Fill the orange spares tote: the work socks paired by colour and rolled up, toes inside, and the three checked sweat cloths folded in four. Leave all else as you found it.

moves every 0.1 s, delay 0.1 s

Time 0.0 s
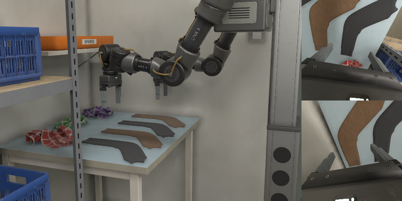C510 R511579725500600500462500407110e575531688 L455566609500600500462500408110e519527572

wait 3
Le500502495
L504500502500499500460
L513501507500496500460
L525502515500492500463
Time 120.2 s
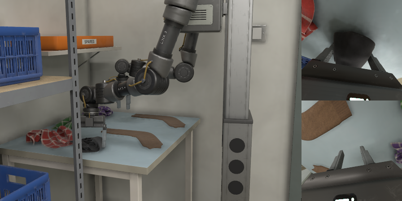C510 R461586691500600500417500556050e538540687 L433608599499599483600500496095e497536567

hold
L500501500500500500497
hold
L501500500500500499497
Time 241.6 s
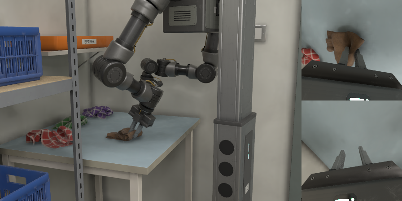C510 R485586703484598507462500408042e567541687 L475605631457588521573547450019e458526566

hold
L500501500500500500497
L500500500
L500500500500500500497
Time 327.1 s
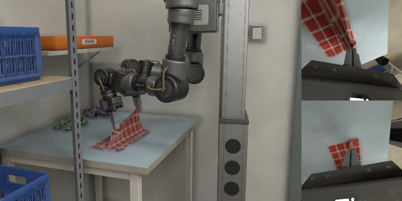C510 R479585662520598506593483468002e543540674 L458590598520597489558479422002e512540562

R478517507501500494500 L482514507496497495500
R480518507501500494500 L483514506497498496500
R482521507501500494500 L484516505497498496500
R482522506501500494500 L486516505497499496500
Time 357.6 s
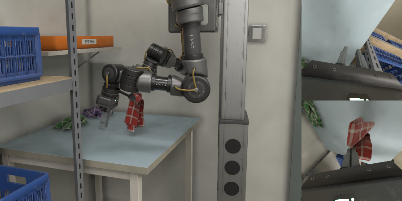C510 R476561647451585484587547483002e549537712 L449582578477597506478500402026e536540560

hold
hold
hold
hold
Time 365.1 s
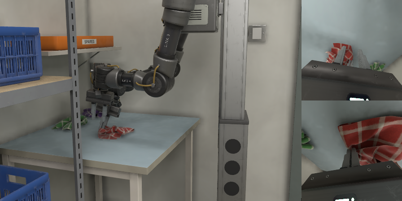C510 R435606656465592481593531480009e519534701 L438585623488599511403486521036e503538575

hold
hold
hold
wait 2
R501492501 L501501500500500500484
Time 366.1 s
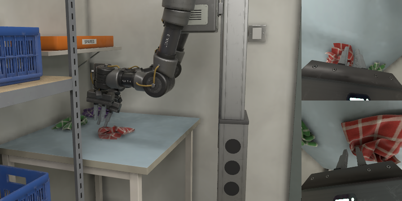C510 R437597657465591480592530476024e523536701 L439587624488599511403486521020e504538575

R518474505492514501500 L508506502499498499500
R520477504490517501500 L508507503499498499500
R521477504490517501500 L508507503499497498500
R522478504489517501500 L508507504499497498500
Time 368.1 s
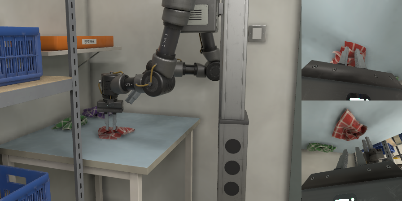C510 R469573661439572468549503413024e576538689 L451598630499600505400498509020e503538575

L501511501499500499500
L502519501
L502523501499500499500
L502522500499500499500
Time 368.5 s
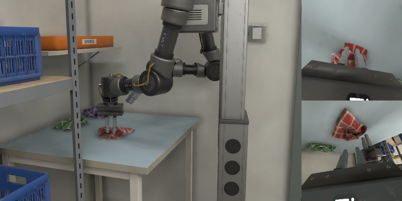C510 R469573661439572468549503413024e576538689 L451604631500600504400499509020e500537573

L501516500
R500500500499500500500 L501510501
L500506500
hold
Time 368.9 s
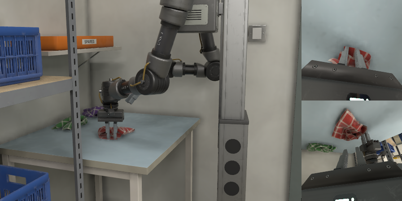C510 R469573661439572467549502413024e576538689 L451609631500600503400500509020e497536573

hold
hold
L500503500500500500497
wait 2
L500503499500500500497
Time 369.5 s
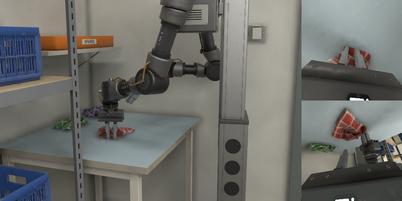C510 R469573661439572467549502413024e576538689 L451609631500600503400500509017e497536573

hold
L500503499500500500497
hold
L500503499500500500497
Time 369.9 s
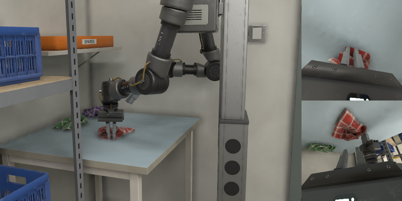C510 R469573661439572467549502413024e576538689 L451609631500600503400500509013e497536573

hold
L500503499500500500497
hold
L500503499500500500497
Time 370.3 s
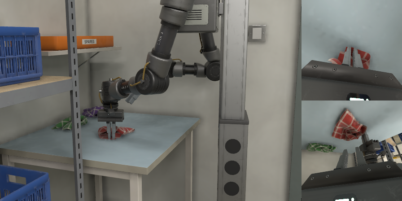C510 R469573661439572467549502413024e576538689 L451609631500600503400500509007e497536573

hold
hold
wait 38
L500498499
L500495499
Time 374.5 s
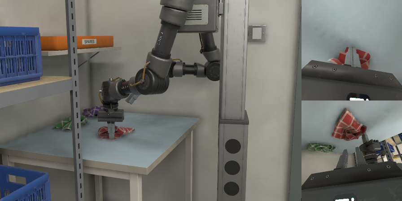C510 R469573661439572467549502413024e576538689 L451609631500600503400500509000e497536573

L500494500
hold
hold
hold
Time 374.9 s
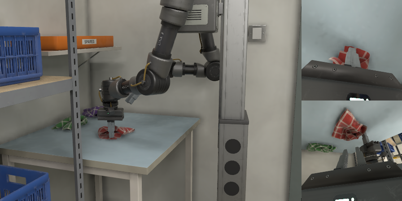C510 R469573661439572467549502413024e576538689 L451607631500600503400500509000e498537573

hold
L500500500500500500538
hold
L500500500
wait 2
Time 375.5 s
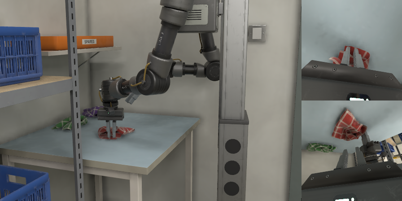C510 R469573661439572467549502413024e576538689 L451607631500600503400500509027e498537573

hold
hold
hold
L498503501
L496506502
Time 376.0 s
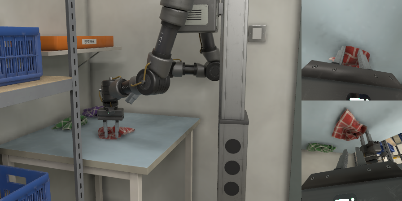C510 R469573661439572467549502413024e576538689 L451607631500600503400500509038e498536573

L496507501
R500500500 L498505500
hold
hold
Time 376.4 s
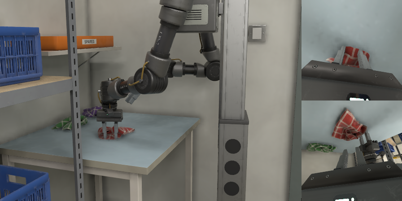C510 R469573661439572467549502413024e576538689 L450609631500600503400500509038e496536573

hold
L500503500500500500497
hold
hold
L501503499500500500497
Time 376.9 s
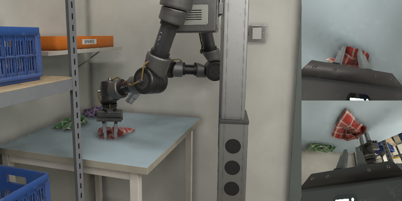C510 R469573661439572467549502413024e576538689 L450609631500600503400500509035e496536574

hold
L501503499500500500497
hold
L500503499500500500497
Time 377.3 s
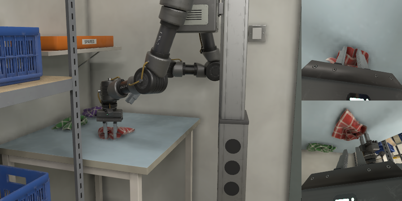C510 R469573661439572467549502413024e576538689 L450609631500600503400500509030e496536573

hold
L500503500500500500497
hold
L501503499500500500497
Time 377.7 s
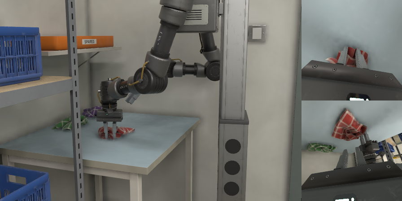C510 R469573661439572467549502413024e576538689 L450609631500600503400500509024e496536574

hold
L501503499500500500497
hold
L501503499500500500497
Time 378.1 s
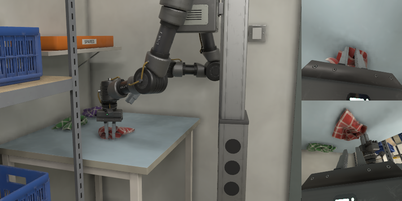C510 R469573661439572467549502413024e576538689 L450609631500600503400500509019e496536573

hold
L501503499500500500497
hold
L500503499500500499497
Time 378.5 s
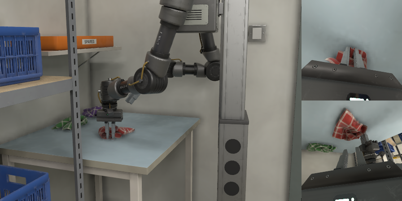C510 R469573661439572467549502413024e576538689 L450609631500600503400500510014e496536573

hold
L500503500500500500497
hold
L501503499
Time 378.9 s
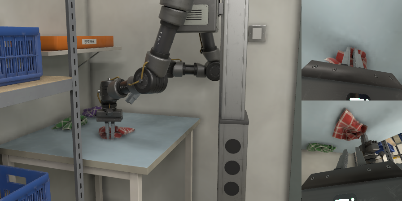C510 R469573661439572467549502413024e576538689 L450609631500600503400500510010e496536574

hold
hold
L501503499501500499497
L501503499501500500497
L501503500500500500497
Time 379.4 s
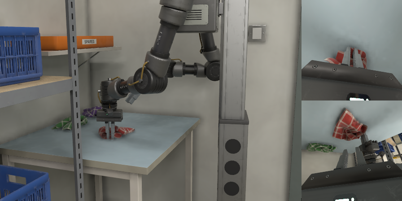C510 R469573661439572467549502413024e576538689 L450609631500600503400500510010e496536573

hold
L501503500500500499497
hold
hold
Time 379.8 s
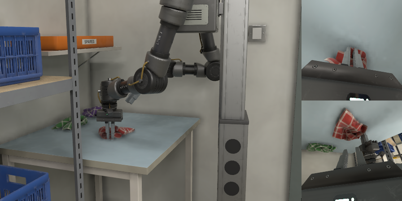C510 R469573661439572467549502413024e576538689 L450609631500600503400500510009e496536574

L501503499500500500500
hold
Le505502500
Le509503502
Le512503503
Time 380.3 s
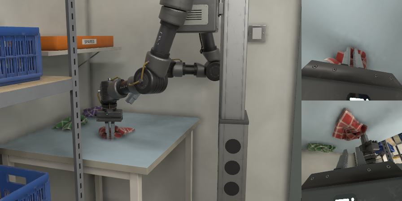C510 R469573661439572467549502413024e576538689 L450609631500600503400500510009e497536574

L501499499
L500491498500502502500
L498478497500504504500
L497464496501506505500
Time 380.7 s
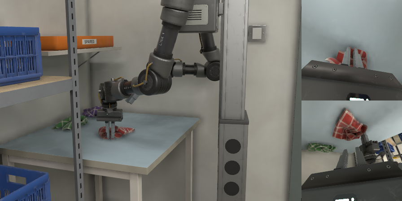C510 R469573661439572467549502413024e576538690 L450607631499600503401499511009e501537573

L496456495502507506500
L494453496502508508500
L491453496503508510500
L489452497503509510500
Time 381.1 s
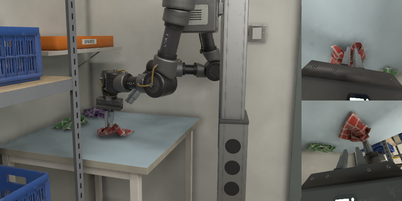C510 R469573661439572467549502413024e576538690 L448590629490599506403489521009e507539572

L489453496503509511497
L489453497504509511500e510501503
L489453497504509511500e509501503
L489453498504508511500
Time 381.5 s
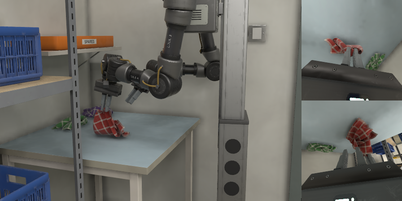C510 R469573661439572467549502413024e576538690 L444571628477596513409474531009e511539574

L488452500505508512500
L486453503506508513500e503498509
L486453505506508513500e498499504
L486452505506507513500e493499500
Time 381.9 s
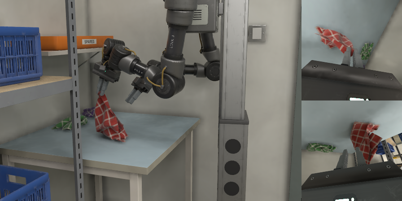C510 R469573661439572467549502413024e576538690 L439555628465591522417459537009e513539577

L486452505507507513497e492499500
L486452506507507514500e491499501
L487453507507507513500e488498501
L489452509507506513500e484497500
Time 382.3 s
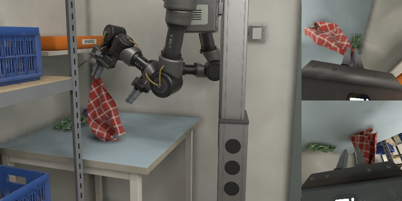C510 R469573661439572467549502413024e576538689 L433534631451580535431440541009e509538578

L490452511508505512500e481496499
L491452511508504512500e481496502
L491456510508503511500e481495502
L493464509506503509500e484496503
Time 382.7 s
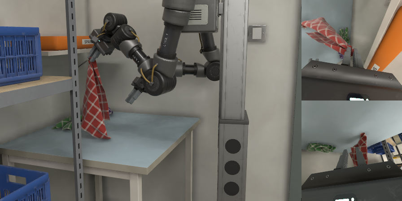C510 R469573661439572467549502413024e576538689 L430517634443569545443427539009e504537578

L495475506504502506497e488497502
L498484504503501504497e492498500
L499492502e495499498
L499497501501500501500e497500498
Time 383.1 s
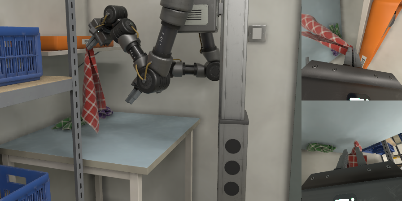C510 R469573661439572467549502413024e576538689 L428506637438560551452420535002e498535579

L500499500500500501504e499500499
Le500500499
L500500500500500500500e500500500
Le501500501
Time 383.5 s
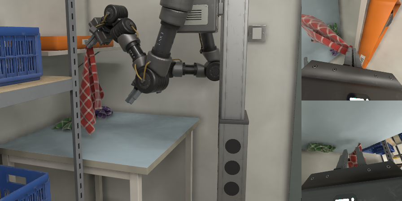C510 R469573661439572467549502413024e576538689 L428505637437559551453419535002e497535579

hold
hold
hold
hold
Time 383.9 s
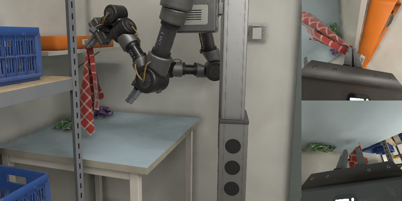C510 R469573661439572467549502413024e576538689 L428505637438559552453419535002e498535579

hold
hold
hold
hold
